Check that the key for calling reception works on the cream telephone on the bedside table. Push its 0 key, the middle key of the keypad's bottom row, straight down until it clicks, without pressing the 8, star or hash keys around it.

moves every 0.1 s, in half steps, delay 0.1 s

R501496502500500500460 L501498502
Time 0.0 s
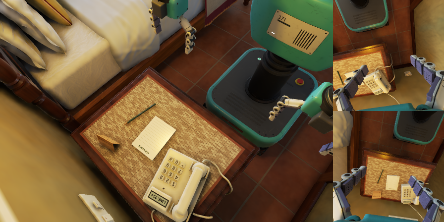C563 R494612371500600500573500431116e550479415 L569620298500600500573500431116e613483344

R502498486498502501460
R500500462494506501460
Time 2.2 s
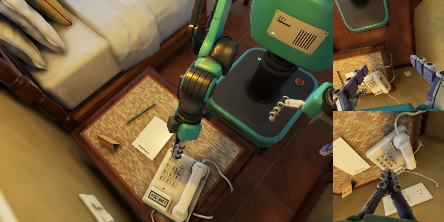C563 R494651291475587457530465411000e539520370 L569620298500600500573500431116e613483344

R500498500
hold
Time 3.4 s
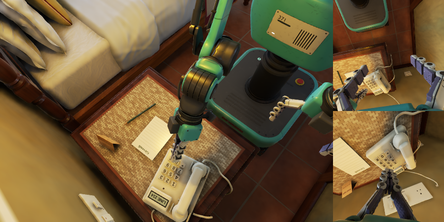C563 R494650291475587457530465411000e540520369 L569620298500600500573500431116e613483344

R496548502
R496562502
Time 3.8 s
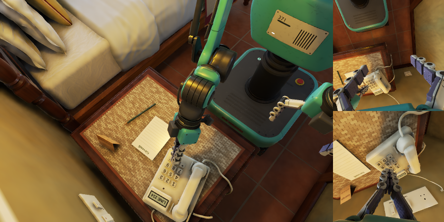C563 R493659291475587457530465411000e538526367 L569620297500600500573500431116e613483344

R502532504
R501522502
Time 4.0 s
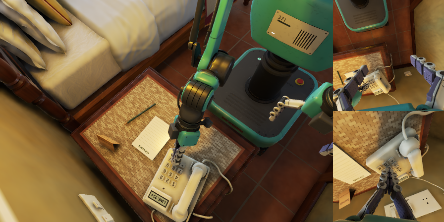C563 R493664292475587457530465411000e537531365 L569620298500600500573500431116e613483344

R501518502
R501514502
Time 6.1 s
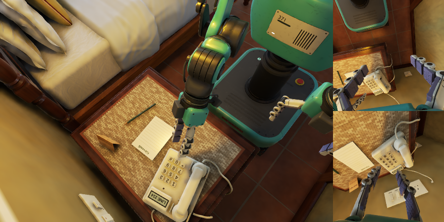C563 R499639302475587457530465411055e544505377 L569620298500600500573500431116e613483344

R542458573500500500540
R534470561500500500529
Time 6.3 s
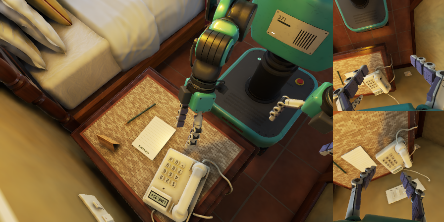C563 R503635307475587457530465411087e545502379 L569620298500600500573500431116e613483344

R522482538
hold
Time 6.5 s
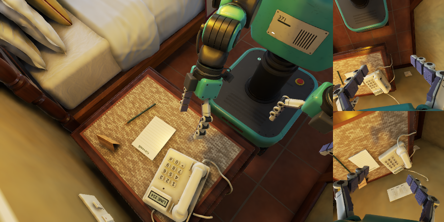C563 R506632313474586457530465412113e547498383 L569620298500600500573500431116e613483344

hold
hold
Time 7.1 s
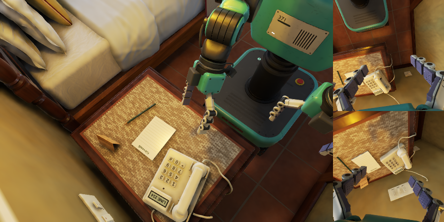C563 R507632315475587457530465411115e547497384 L569620298500600500573500431116e613483344

hold
hold
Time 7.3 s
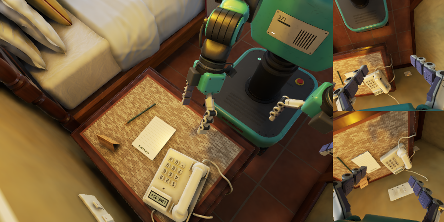C563 R507632315475587457530465411115e547497384 L569620298500600500573500431116e613483344

hold
hold
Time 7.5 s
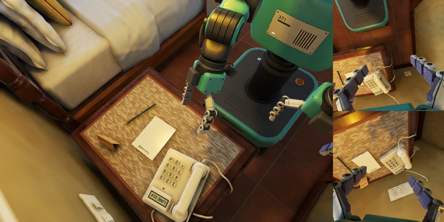C563 R507632315475587457530465411115e547497384 L569620298500600500573500431116e613483344

done
